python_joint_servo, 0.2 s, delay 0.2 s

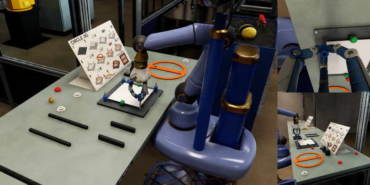R joints 6 -27 29 130 13 75 51, 243 133 99, 0 1 -100, 83 -56 0, 15, tips 0 -14 146, 14 8 146, -13 8 146. Torso joints 377. Base. Camera -185 1050 747, 36 -77 -53, -90 -43 0
arm.servo_j([0.099, -0.472, 0.504, 2.262, 0.235, 1.304, 0.884])
arm.gripper.move(0.015)
arm.move_thumb(0.000, -0.014, 0.146)
arm.move_index(0.014, 0.008, 0.146)
arm.move_middle(-0.013, 0.008, 0.146)
torso.move(0.377)
base.move(0.000, 0.000, 0.000)

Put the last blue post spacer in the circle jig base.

arm.servo_j([0.098, -0.470, 0.511, 2.282, 0.238, 1.281, 0.887])
arm.gripper.move(0.000)
arm.move_thumb(0.000, -0.007, 0.142)
arm.move_index(0.004, 0.003, 0.141)
arm.move_middle(-0.003, 0.001, 0.140)
